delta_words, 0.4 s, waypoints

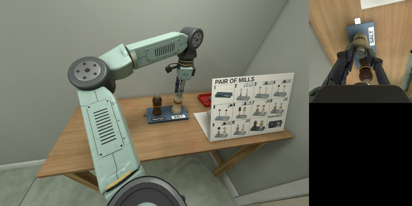R 134 318 450, 0 100 0, -3 0 -100, 34. Base. Head -9 41. Camera 1339, 0 66 75, 100 0 0

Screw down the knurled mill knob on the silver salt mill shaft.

R close 18 B500500500 E500500
